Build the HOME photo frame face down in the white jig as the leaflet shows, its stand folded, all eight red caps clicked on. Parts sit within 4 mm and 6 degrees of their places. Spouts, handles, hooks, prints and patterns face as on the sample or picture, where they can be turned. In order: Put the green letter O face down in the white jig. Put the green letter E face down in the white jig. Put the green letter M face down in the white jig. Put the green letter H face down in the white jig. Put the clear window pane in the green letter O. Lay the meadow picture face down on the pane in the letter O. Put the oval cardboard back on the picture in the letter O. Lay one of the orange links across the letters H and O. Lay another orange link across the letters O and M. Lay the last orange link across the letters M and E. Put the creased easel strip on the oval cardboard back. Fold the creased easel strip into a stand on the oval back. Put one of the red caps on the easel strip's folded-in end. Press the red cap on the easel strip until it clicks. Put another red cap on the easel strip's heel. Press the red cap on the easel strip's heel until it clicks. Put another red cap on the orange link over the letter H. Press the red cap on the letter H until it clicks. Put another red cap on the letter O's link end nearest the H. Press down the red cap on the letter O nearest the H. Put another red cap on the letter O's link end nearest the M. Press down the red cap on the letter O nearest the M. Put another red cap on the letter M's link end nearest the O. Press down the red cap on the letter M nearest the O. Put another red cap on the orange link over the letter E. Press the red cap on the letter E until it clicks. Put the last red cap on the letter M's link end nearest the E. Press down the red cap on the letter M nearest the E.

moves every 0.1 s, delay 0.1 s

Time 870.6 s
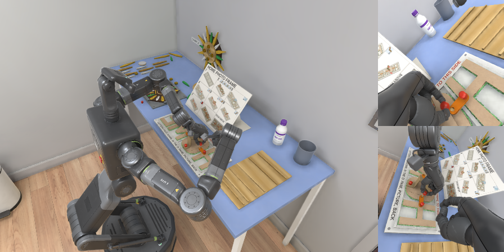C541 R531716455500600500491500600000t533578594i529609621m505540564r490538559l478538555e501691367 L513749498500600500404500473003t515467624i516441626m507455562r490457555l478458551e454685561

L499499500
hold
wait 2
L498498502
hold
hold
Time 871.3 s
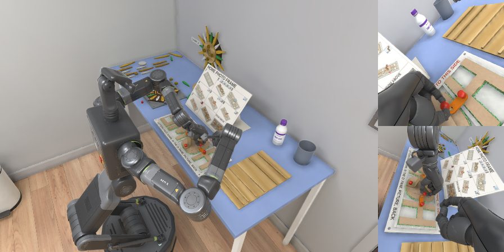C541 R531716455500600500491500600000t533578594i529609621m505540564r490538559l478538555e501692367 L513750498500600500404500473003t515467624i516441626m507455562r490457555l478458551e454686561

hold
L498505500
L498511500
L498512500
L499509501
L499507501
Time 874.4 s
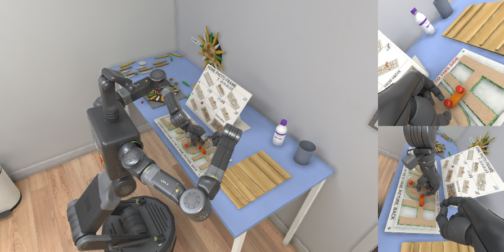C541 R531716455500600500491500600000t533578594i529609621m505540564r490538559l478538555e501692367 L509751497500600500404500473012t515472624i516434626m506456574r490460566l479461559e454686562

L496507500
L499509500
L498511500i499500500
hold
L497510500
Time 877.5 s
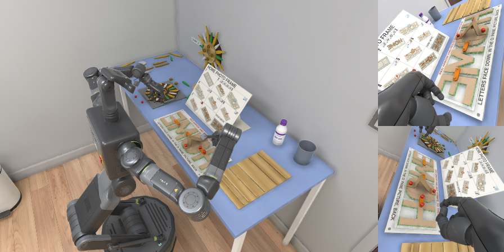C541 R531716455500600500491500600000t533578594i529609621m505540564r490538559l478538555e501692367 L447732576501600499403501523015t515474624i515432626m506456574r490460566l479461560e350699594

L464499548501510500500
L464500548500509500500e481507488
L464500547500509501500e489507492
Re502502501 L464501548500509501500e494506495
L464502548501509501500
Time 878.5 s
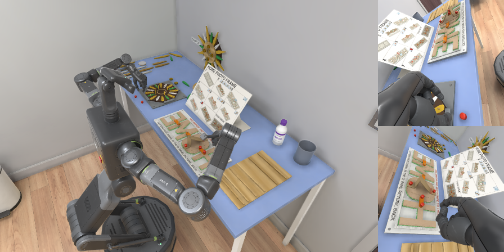C541 R531716455500600500491500600000t533578594i529609621m505540564r490538559l478538555e501693367 L414739618501600499412501548015t515474624i515432626m506456574r490460566l479461560e337704586

L500526500
L501514499
L501505499
hold
hold
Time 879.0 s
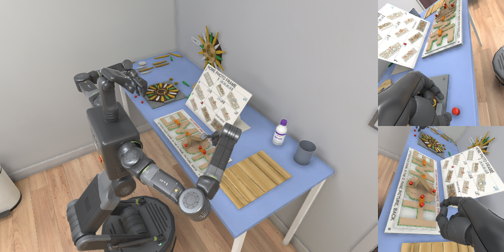C541 R531716455500600500491500600000t533578594i529609621m505540564r490538559l478538555e501693367 L414750619500600500413500549015t515474624i515432626m506456574r490460566l479461560e336704585

hold
hold
hold
L502499499
L503499499
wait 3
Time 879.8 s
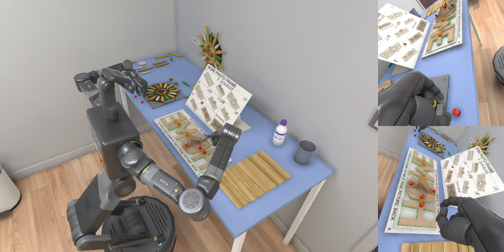C541 R531716455500600500491500600000t533578594i529609621m505540564r490538559l478538555e501693367 L414750619500600500413500549015t515474624i515432626m506456574r490460566l479461560e336704585

L499509501
L499520502
L499527502
L499525501
L500520500
L500515500
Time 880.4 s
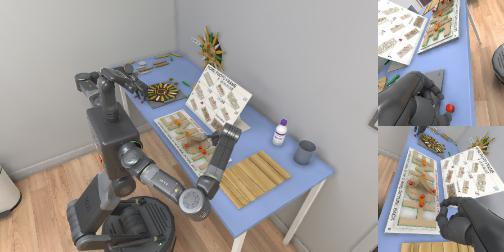C541 R531716455500600500491500600000t533578594i529609621m505540564r490538559l478538555e501693367 L414759620500600500413500549015t515474624i515432626m506456574r490460566l479461560e337703586

L501508500
hold
hold
Lt500497500i500503500
Lt500495500i500505500
Li500506500
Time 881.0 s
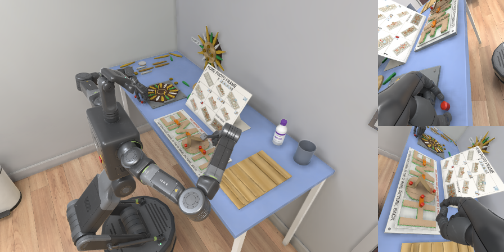C541 R531716455500600500491500600000t533578594i529609621m505540564r490538559l478538555e501693367 L414764620500600500413500549014t515474624i515433626m506456574r490460566l479461560e337703586

L500499500t500496500i501506500
Lt500496500i501506500
Lt500496500i501506500
Lt500498499i500504499
Lt500492497i501509496m500500498r500500499l500499499
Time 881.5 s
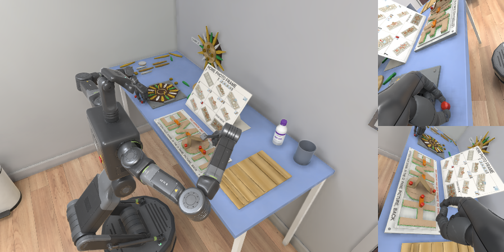C541 R531716455500600500491500600000t533578594i529609621m505540564r490538559l478538555e501693367 L414763620500600500413500549005t515468625i516439626m506456574r490460566l479461560e337703586

Lt501486495i502514494m500500497r500500497l501500497
Lt501484495i502515495m500500497l501499497
Li502514495m500500497r500500497
Lm500500497r500500497l501500498
L501498499t502485495m500500497l500500498
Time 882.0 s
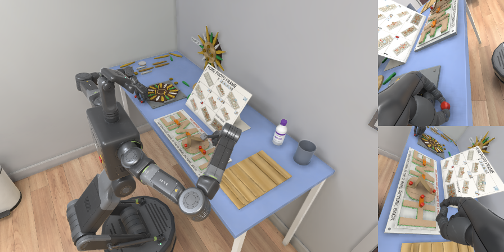C541 R531716455500600500491500600000t533578594i529609621m505540564r490538559l478538555e501693367 L414763620500600500413500549003t515467624i516442625m506456571r490460563l479460557e337703586

L501491499m500500497r500500497l500500498
Re501500500 L501482500e498504499
L501472499m500500497r500499497l500499498
L503466496
L511466486m500500497r500499498l500499498
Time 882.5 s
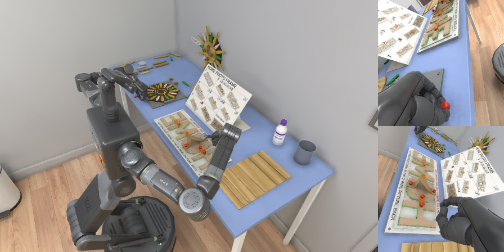C541 R531716455500600500491500600000t533578594i529609621m505540564r490538559l478538555e501693367 L414757620500600500413500549003t515467624i516442625m507456567r490460559l479460554e336704585

L522469476500499500500
L531479466500498500500
L535489460500497500500m500499499r499499499l500499499
L538496457499497500500
L538498457499496500500
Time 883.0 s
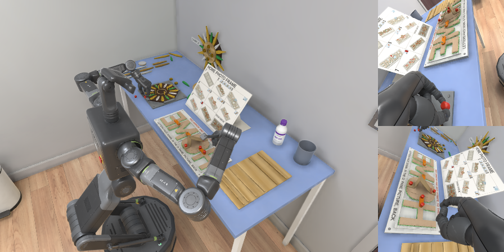C541 R531716455500600500491500600000t533578594i529609621m505540564r490538559l478538555e501693367 L425745607500600500411500546003t515467624i516442625m507455564r490459557l478459552e337703586

L538499457500496500500r500498499
L537500457500497500500
L537499457500497499500
L538499457499497499500e529493515
L537499457500496499500e534490517
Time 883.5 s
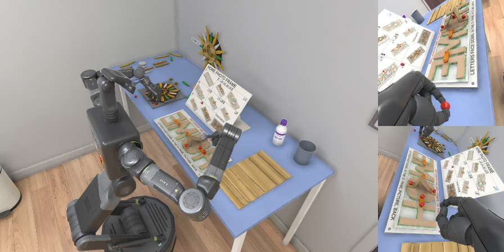C541 R531716455500600500491500600000t533578594i529609621m505540564r490538559l478538555e501693367 L444745585500600500409499541004t515467624i516442625m507455563r490457556l478458551e346701592

L537500457500496500500e539488516
Re498498499 L537500457500497500500e545488515
L538499457499497500500e549489514
L538499457500496499500e554489510
L537499457500496499500e557488506
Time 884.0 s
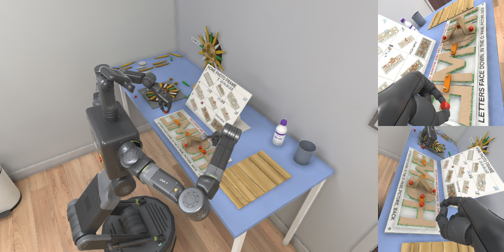C541 R531716455500600500491500600000t533578594i529609621m505540564r490538559l478538555e500692367 L462745564499600500407499536004t515467624i516442625m507455563r490457556l478458551e367696599

L536499458500497499500e558487502
L536499457499497500500e561489498
L536499458499496500500e561489493
L536499458500496500500
L535499460500497499500
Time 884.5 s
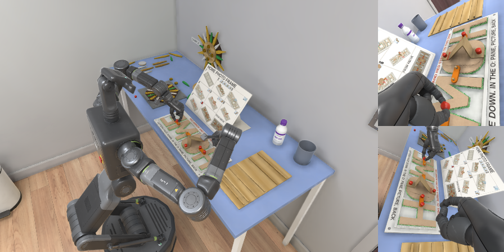C541 R531716455500600500491500600000t533578594i529609621m505540564r490538559l478538555e501692367 L481745542499600500405499530004t515467624i516442625m507455563r490457556l478458551e398690600

L532501462500497499500
L528501468500497499500
L523504473500498499500
L515510482
L507513490499499500500e515505492
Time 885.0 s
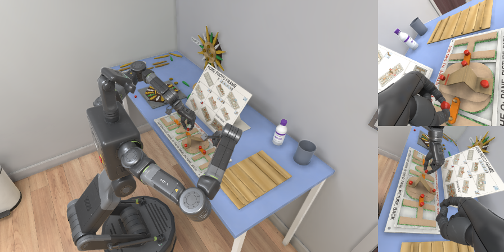C541 R531716455500600500491500600000t533578594i529609621m505540564r490538559l478538555e501692367 L497746524500600500403500526004t515467624i516442625m507455563r490457556l478458551e423689591

L502510497
hold
L499499500500500499500
L498499500
hold
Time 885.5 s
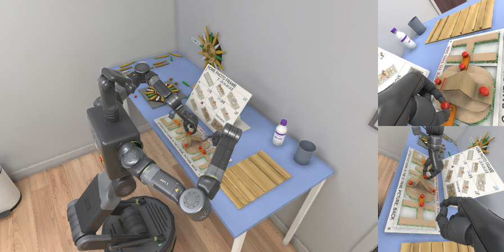C541 R531716455500600500491500600000t533578594i529609621m505540564r490538559l478538555e501692367 L500750521500600500403500525004t515467624i516442625m507455563r490457556l478458551e427690589

hold
hold
hold
L497499501
hold
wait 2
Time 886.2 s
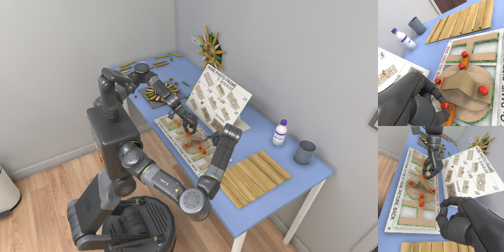C541 R531716455500600500491500600000t533578594i529609621m505540564r490538559l478538555e501692367 L499750521500600500403500525004t515467624i516442625m507455563r490457556l478458551e426690589

L500504501
L501508502501500500500
L501510501
L500508501
L499508500
L499507501
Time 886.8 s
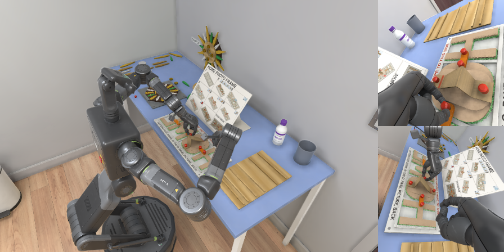C541 R531716455500600500491500600000t533578594i529609621m505540564r490538559l478538555e501692367 L500753522500600501403500525004t515467624i516442625m507455563r490457556l478458551e427692589

hold
hold
L498500500
hold
hold
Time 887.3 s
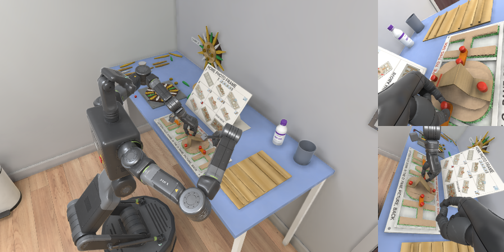C541 R531716455500600500491500600000t533578594i529609621m505540564r490538559l478538555e501692367 L500755522500600501403500525004t515467624i516442625m507455563r490457556l478458551e428694589

Lt501493498i501507498
Lt500501500i500500501
Li500499500
Lt500502500i500499499
Lt500502500i500498499
Lt500503500
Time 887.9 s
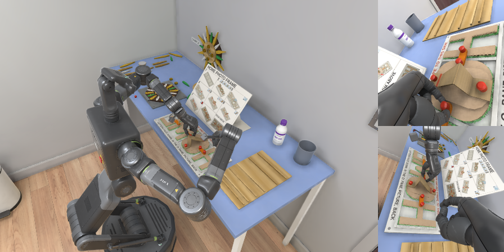C541 R531716455500600500491500600000t533578594i529609621m505540564r490538559l478538555e501692367 L500756522500600501403500525006t515469624i516440626m507455563r490457556l478458551e428694589

Lt500503500i499497500
Lt500503500
Lt500501500i499497500m500501503r500502502l500501502
Li500498500r500501504
L499498501m500501507r500502507l501502505
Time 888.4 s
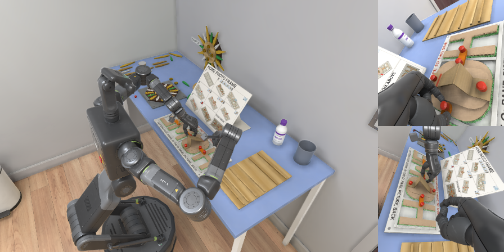C541 R531716455500600500491500600000t533578594i529609621m505540564r490538559l478538555e501692367 L500756522500600501403500525012t515472624i515435625m507455565r490458557l478459552e428694589

Li500499500m500500505l501501503
L499495501m499500504r500500504l501502504
L499491500m499500502r500500502
L499487500m500500502r500500502l500501503
L499487500m500500502
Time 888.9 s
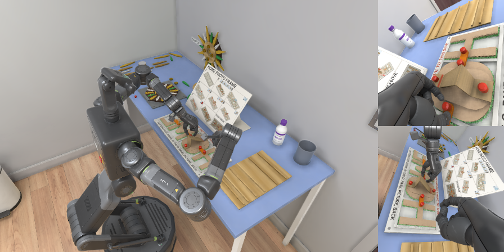C541 R531716455500600500491500600000t533578594i529609621m505540564r490538559l478538555e501692367 L500753522500600500403500525012t515472624i515434625m506456571r490459564l479461558e427693589

L493490502m500500502r500500502
L484495505m500500502r500501501
L482500506m500500502
L489503505e492498504
L496507502
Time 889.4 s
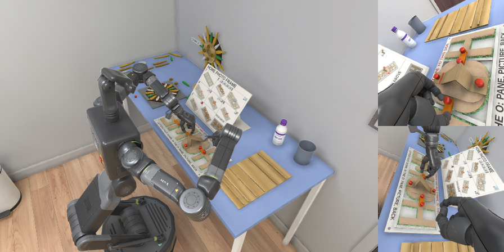C541 R531716455500600500491500600000t533578594i529609621m505540564r490538559l478538555e501692367 L495751523500600501403500525012t515472624i515434625m506457574r490460566l478461559e423691591

L499509500
L498511500
hold
Li500498501
hold
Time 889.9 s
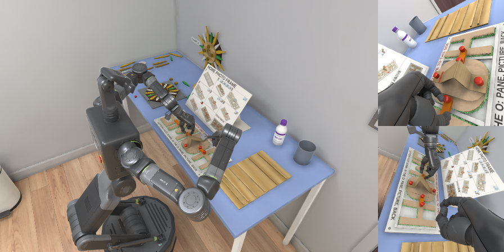C541 R531716455500600500491500600000t533578594i529609621m505540564r490538559l478538555e501692367 L495752523502600500403502525011t515472624i515436624m506457574r490460566l478461559e423692592

Li500498502
L497507500t501502501i500495502
L497498500i500494502
L496488502t500502500i500493501
L490481511i500494501
L480480523i500500499
L470488535i500502499
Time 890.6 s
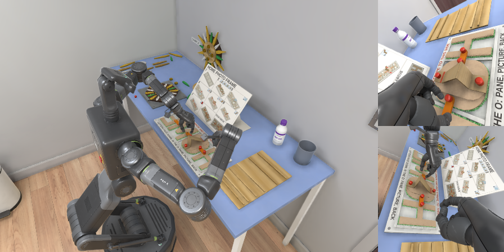C541 R531716455500600500491500600000t533578594i529609621m505540564r490538559l478538555e501692367 L494748525500600501403500525017t515474624i515429626m506456574r490460566l478461559e421689592

Re499500500 L464494542i500503499e442501518
L462499545e437505516
L461501545e435507511
L462502544
L462501544
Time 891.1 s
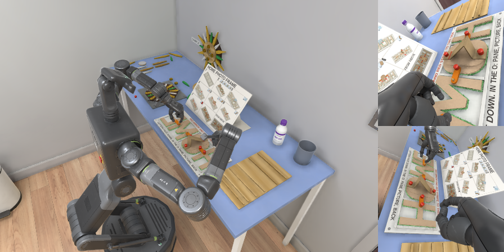C541 R531716455500600500491500600000t533578594i529609621m505540564r490538559l478538555e501692367 L477746545500600500403500525015t515475624i516432625m506456574r490460566l478461559e392691601

L462501544
L462501545
L462502545
L462501545
L462501545
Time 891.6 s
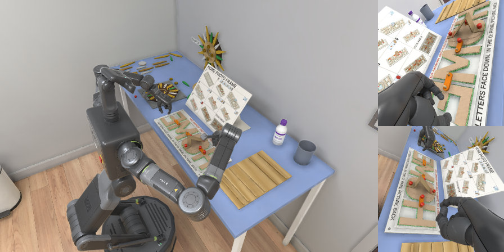C541 R531716455500600500491500600000t533578594i529609621m505540564r490538559l478538555e501692367 L458746567501600500403500525015t515475624i516432625m506456574r490460566l478461559e360698598

L463502545
L463502545
L463501545
Re501500500 L463501544e475510483
L463502545
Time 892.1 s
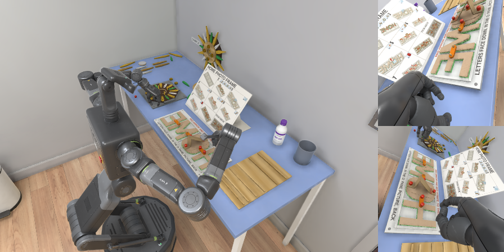C541 R531716455500600500491500600000t533578594i529609621m505540564r490538559l478538555e501692367 L439747590501600500403500525015t515475624i516432625m506456574r490460566l478461559e340703588

L463502545
L463502545
L463501545
L464501544e497504496
L466501542e499503499
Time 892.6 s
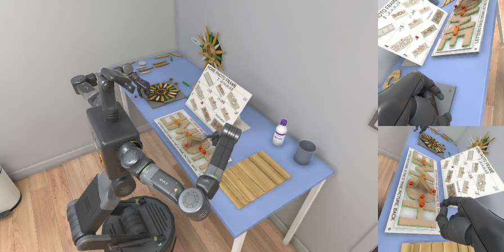C541 R531716455500600500491500600000t533578594i529609621m505540564r490538559l478538555e501692367 L420748613501600500403500525015t515475624i516432625m506456574r490460566l478461559e332706582

L467501540e502502501
L471501535e504499504
L475500531e505499504
L480501525
L485500520
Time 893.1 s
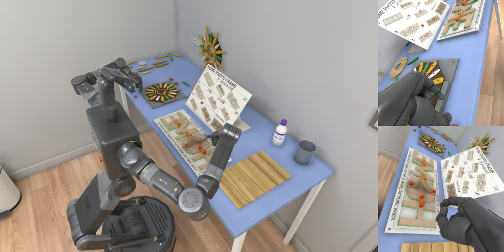C541 R530716455500600500491500600000t533578594i529609621m505540564r490538559l478538555e501692367 L404749632500600500403500525015t515475624i516432625m506456574r490460566l478461559e333707582

L492500510
L497499503
hold
hold
hold
hold
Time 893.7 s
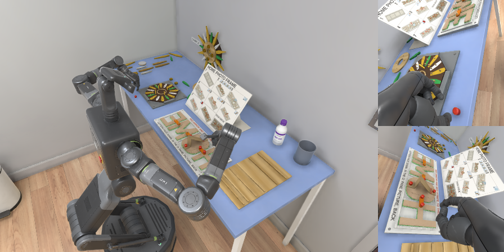C541 R531716455500600500491500600000t533578594i529609621m505540564r490538559l478538555e501692367 L399749637500600500403500525015t515475624i516432625m506456574r490460566l478461559e334706583

hold
L503499499
hold
L503499499
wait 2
L500510500
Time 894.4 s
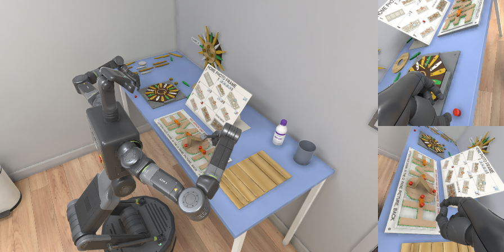C541 R531716455500600500491500600000t533578594i529609621m505540564r490538559l478538555e501692367 L400749637500600500403500525015t515475624i516432625m506456574r490460566l478461559e334706583

L499521501
L498528502
L499526501499499500500
L500522501
L500516500
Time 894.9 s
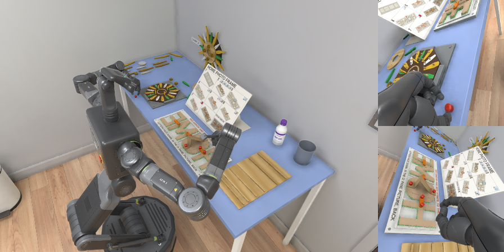C541 R531716455500600500491500600000t533578594i529609621m505540564r490538559l478538555e501692367 L399760637500600499403500524015t515475624i516432625m506456574r490460566l478461559e334706584

L500508499
L501502499
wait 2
Lt500496500i500504500
hold
Lt500496500i500504500
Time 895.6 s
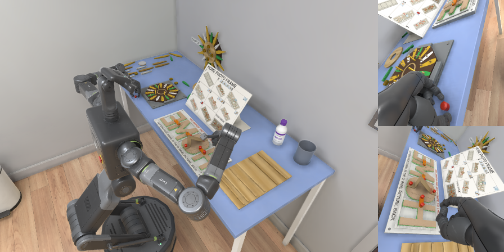C541 R531716455500600500491500600000t533578594i529609621m505540564r490538559l478538555e501692367 L399764637500600499403500524014t515474624i516433625m506456574r490460566l478461559e335706584

Lt500497500i500504500
Lt500497500i500504500
Lt500497500i500505500
Lt500497500i500505500
Lt500501500i500501500
Lt500494499i501506498m500500499r500500499
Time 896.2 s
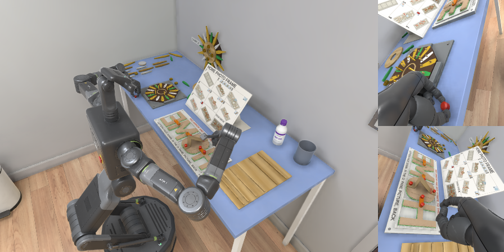C541 R531716455500600500491500600000t533578594i529609621m505540564r490538559l478538555e501692367 L399763637500600499403500524006t515469624i515439626m506456574r490460566l478461559e335706584

Lt501488496i502512495m500500497r500500497l501499498
Lt501484495i502515495l501499497
Li502513495m500500497r500500497
Lt501487496i502512496m500500497r500500497l501500498
Lt501492498i501507498m500500497r500500497l500500498
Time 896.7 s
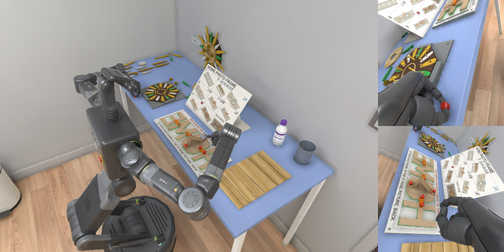C541 R531716455500600500491500600000t533578594i529609621m505540564r490538559l478538555e501692367 L399764637500600499403500524003t515467624i516441625m506456571r490460563l479460556e335706584

L501495500t501493498i501505498m500500497r500500497l500500498
L501487500m500500497r500499497l500500498
L501476499i501506498m500500497l500499498
L502468498t501494498m500500497
L508465491
